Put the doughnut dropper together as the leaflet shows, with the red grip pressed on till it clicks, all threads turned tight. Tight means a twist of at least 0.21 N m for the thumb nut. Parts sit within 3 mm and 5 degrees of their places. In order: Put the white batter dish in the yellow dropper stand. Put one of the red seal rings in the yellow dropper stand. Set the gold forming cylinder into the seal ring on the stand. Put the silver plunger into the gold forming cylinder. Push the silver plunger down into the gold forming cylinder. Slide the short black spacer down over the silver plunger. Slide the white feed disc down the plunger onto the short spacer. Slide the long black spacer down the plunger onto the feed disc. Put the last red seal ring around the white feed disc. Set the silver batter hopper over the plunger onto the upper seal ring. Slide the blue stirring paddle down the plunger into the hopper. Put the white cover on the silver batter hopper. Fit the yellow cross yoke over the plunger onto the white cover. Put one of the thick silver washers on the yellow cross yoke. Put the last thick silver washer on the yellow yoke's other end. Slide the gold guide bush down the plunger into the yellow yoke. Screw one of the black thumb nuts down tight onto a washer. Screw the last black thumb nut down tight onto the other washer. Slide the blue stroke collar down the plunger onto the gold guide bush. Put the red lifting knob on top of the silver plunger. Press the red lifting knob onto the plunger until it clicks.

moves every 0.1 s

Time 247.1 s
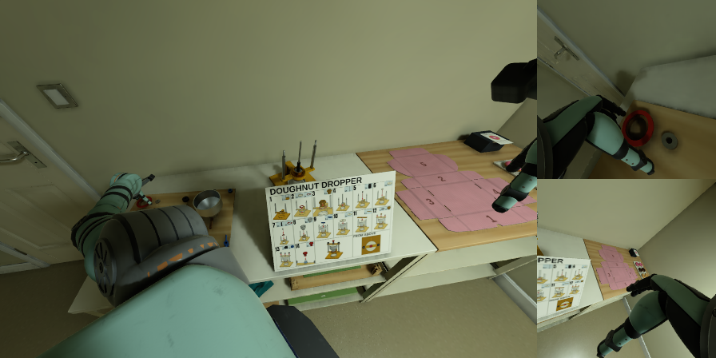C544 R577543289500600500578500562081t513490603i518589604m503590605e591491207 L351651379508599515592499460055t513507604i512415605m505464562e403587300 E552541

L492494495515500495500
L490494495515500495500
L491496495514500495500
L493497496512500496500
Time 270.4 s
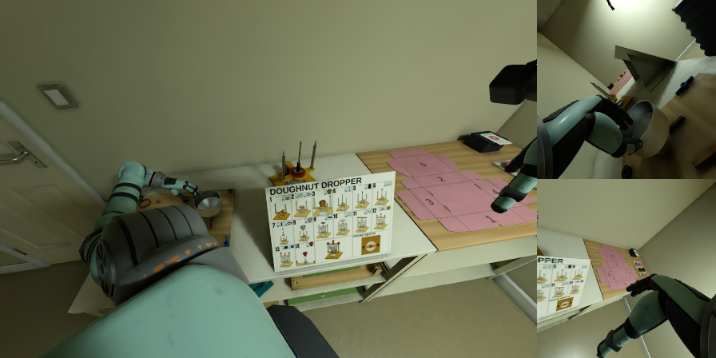C544 R577543289500600500578500562081t513490603i518589604m503590605e591491207 L419632364532595504406533489024t513479604i517442605m504442605e406595295 E552541

hold
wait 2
L500507499
L500515499
L500514499
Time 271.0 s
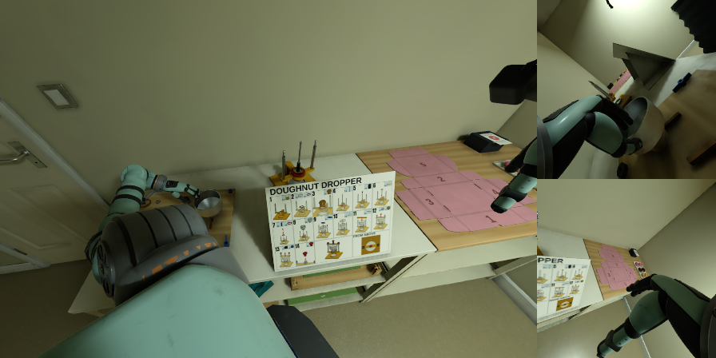C544 R577543289500600500578500562081t513490603i518589604m503590605e591491207 L418637364533594504406533489024t513479604i517442605m504442605e408597296 E552541

L500510499
L500506498
L500503498
L500501499
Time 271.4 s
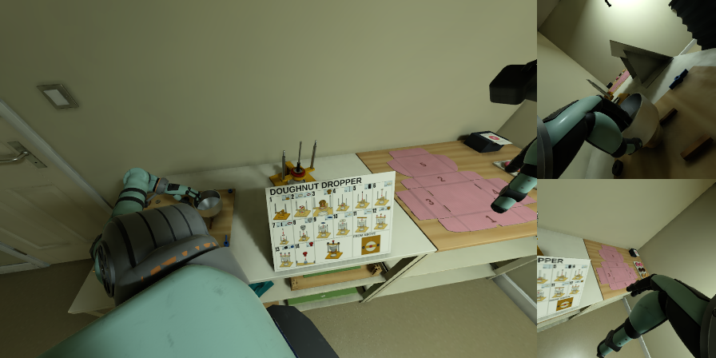C544 R577543289500600500578500562081t513490603i518589604m503590605e591491207 L418639364532595504406533489024t513479604i517442605m504442605e408597297 E552541

L500499499
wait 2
Lt500495500i500504500m500504500
hold
Li500504500m500504500
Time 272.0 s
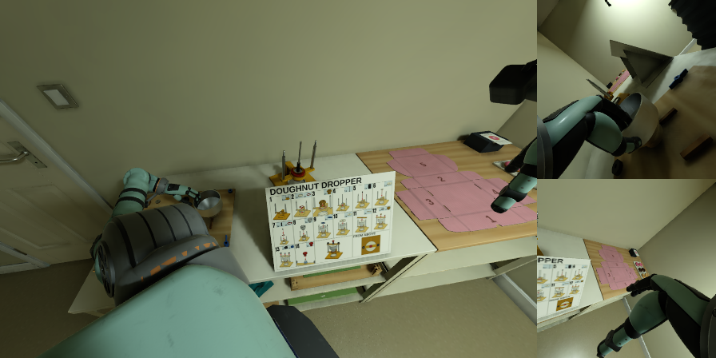C544 R577543289500600500578500562081t513490603i518589604m503590605e591491207 L418639364532595504406533489018t513476604i517445605m504445605e409597297 E552541

Lt500496500i500504500m500505500
Lt500497500i500504500
Lt500497500i500504500m500505500
Lt500496500i500504500m500505500
